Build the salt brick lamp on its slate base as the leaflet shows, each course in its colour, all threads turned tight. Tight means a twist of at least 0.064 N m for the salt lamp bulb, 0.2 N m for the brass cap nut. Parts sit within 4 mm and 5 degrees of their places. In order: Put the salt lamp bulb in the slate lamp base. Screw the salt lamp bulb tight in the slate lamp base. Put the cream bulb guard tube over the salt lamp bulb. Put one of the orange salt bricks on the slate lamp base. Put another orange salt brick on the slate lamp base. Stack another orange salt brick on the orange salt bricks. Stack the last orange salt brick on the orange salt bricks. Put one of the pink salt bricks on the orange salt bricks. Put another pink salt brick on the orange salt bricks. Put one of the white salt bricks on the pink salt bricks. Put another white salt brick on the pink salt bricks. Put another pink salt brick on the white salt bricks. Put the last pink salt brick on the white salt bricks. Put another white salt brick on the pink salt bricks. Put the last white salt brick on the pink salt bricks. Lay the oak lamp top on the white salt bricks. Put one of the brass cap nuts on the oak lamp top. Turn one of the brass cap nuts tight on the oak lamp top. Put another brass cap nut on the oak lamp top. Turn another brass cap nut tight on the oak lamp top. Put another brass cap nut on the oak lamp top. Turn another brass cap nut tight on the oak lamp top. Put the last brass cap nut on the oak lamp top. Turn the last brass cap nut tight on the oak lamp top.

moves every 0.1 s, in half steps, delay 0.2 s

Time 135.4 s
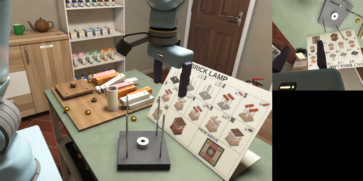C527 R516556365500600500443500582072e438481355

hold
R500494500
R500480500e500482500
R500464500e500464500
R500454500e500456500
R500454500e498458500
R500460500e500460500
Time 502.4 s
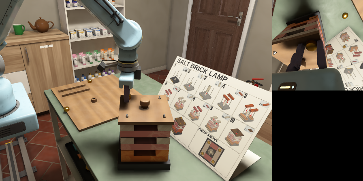C527 R495590409500600500493500600034e432487398

R490500487500390500500e492506459
R490500489500392500500e494508460
R494500489500394500500e494510460
R496500484500392500500
R500502486500394502500
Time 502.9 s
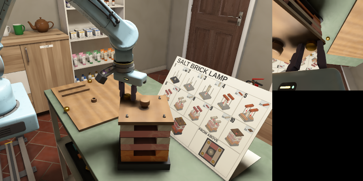C527 R492590407500600500409500542034e430488387

R502502486502396502500
R506500487502398500500
R508500489500398500500e503530451
R511502492500396502500e509554424
R513502492500394502500e513578405
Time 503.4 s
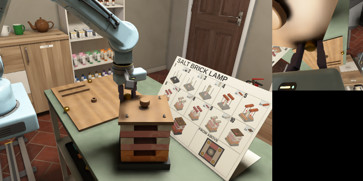C527 R492590403500600500416500445034e429492377

R511500494500412500500e513574421
R508500497500452500500e507542461
hold
hold
hold
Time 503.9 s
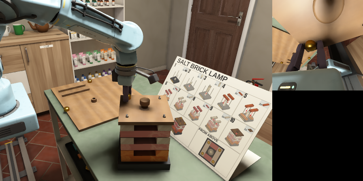C527 R495590401500600500482500402034e431508358

R499500504500514500466
R497500508500532500500
R493500509500562500500e495462537
R491500505500590500500e489434566
R491500507500600500500e490444560
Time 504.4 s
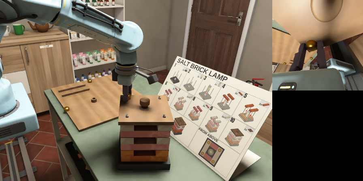C527 R495590402500600500471500404025e432507360

R491500507500600500500e494468541
R493500509498600500500e497478533
R495500509498598500500e498480531
R497500510498600500500e501482532
R499500510498604500500e501484532
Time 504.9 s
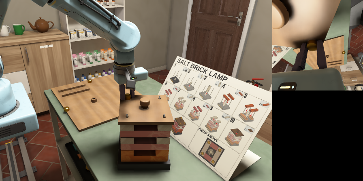C527 R493590404500600500404500472024e430495374

R501500510500604500500
R503500510500602500500
R505500509498604500500
R507500507498604500500
R509500505498604500500e506492531
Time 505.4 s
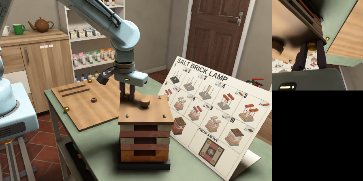C527 R493590407500600501418499557024e430491382

R510500503498600500500e506494527
R506500501498566500500
R502500500498528500500
hold
R500498500
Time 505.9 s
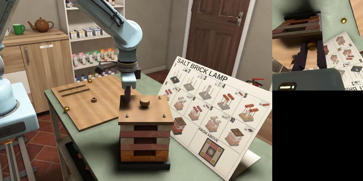C527 R495590408500600500490500600024e432489390

R500498500500502500500
R502498500500520500500
R506498497500542500500
R506498497500550500500
R505498495500552498500
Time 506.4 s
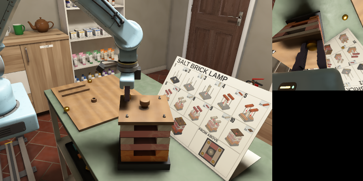C527 R496590408500600500503500600024e432489391

R505498493498554498500
R505498491498556500500
R505498491500556500500
R503498490500554500500e501500508
R501498490498554500500e501500508
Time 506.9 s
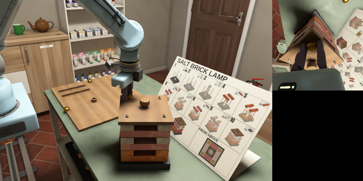C527 R497590408500600500550500587026e433488395

R501500490498554500500
R501500490498554500500
R501500490500554502500
R498500488500556502500
R498500488498554500500
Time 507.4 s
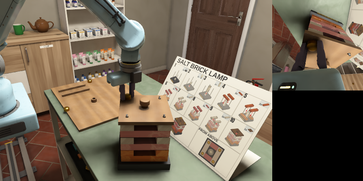C527 R498590407500600500585500553025e433488399

R497500490498536500500
R495500495500516502500
hold
hold
R500500498498500500510
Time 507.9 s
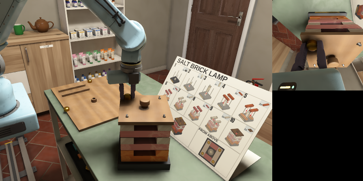C527 R499590406500600501597500524025e433488402

R504500499
R504500499
hold
hold
hold
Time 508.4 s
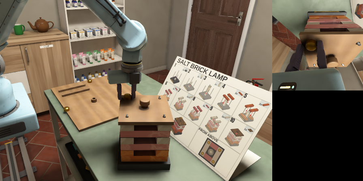C527 R499590406500600500597500524035e434488402

hold
R500484500500500500503
R502468500500500500503
R502452502
R502444502
R502450500
R500464500
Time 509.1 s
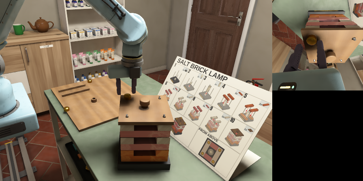C527 R500582406500600500597500524038e430485403

R500480500
hold
hold
hold
hold
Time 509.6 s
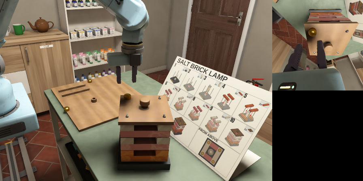C527 R500575406500600500597500524038e428483404

B500499500
B500491500
B500476500
B500462500
B500454500
B500455500
B500463500
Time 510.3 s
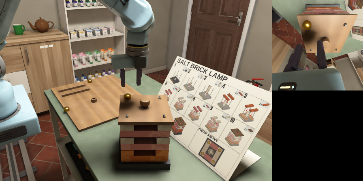C527 R505575399500600500597500524038e433483396

B500477500
hold
hold
hold
hold
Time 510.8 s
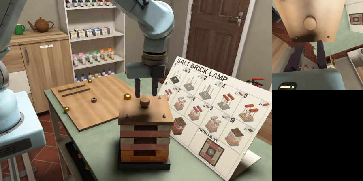C527 R514575384500600500597500524038e442483382

hold
hold
R486500512500498500500
R469500525
R451500541500496500500
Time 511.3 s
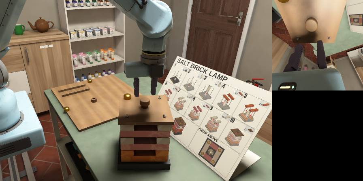C527 R514575385500600500597500524038e442483383

R437502551500492500500
R428506559500492500500
R424508561500492500500
R424510561500492500500
R422514564500492502500
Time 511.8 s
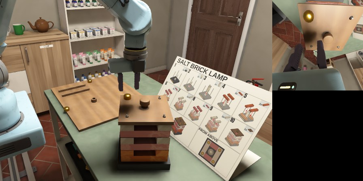C527 R500576397500600500596500529038e433477388

R422518562500492502500
R424522561500492500500
R426526561500492500500e478492517
R428532559500492502500
R431536556500492502500
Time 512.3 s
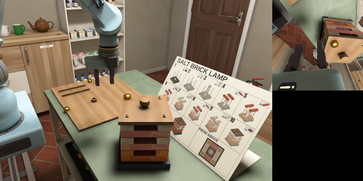C527 R478580414501600500593500536038e422472396

R431538556500492500500
R433544556500492500500
R433548554500492500500
R437550551500492500500
R437554551500490502500
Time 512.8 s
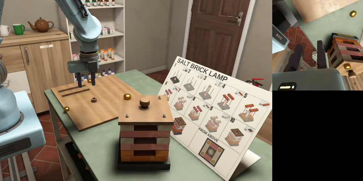C527 R459591431500600500590500543038e421472404

R441558551502490502500
R442562549502492500500
R442564547500492500500
R442566547500492500500
R448564544500492500500
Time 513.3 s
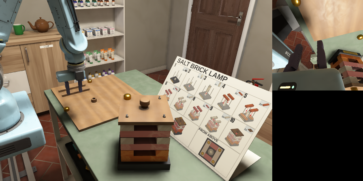C527 R442606445500600500587500550038e426478422

R453560539500494500500
R466548529500494500500
R477534519
R487518510
hold
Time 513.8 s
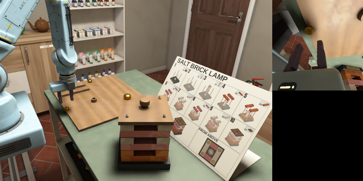C527 R427624456500600499583500556038e422492452

R500500500
hold
R500502500
R500512500
R498522500
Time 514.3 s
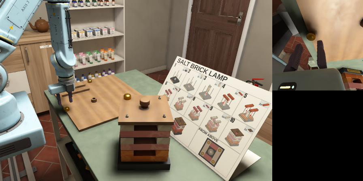C527 R426626457500600500583500556038e422493453

R498532502
R498534500
R500528500
R500518500
R500510500
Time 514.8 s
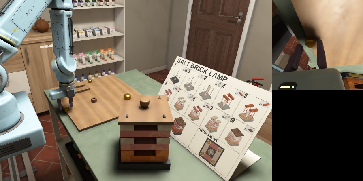C527 R426633457500600500583500556038e424499460

hold
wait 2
R498500498500500500480
R493500495
R493500495
R495500497
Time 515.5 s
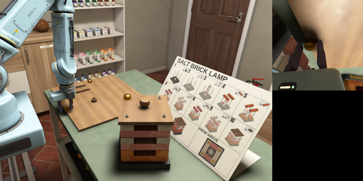C527 R426635457500600500583500556035e424502462

hold
hold
R500500500502498500490
hold
R500500500500500500500
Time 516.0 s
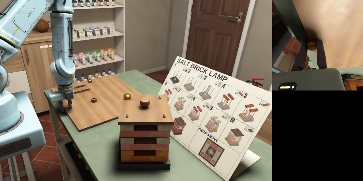C527 R425635457500600500583500556025e424502462

hold
hold
R502488502500498500500
R506474501500494500500
R518460497500482500500
R530450498500466500500
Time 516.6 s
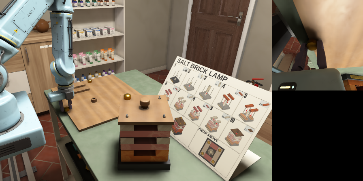C527 R425634457500600500582500557025e424501462

R544450498500452500500
R554452496500442500500
R558456496500440500500e552470408
R556460496500442500500e556480407
R558462496500440500500e550486410
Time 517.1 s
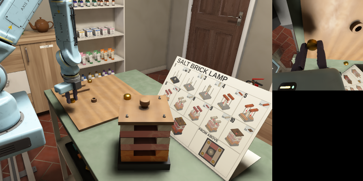C527 R436620456500600500552500586025e431487439

R558462496500438500500
R560462496500438500500
R564460493500434500500
R565460491500432500500
R565462491500434500500
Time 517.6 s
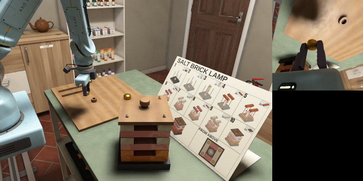C527 R451610455500600500502500600025e440485420

R567464490500432500500e529512435
R569464488500430500500e533518433
R568464484500430500500
R568466482500430500500
R570468478500430500500
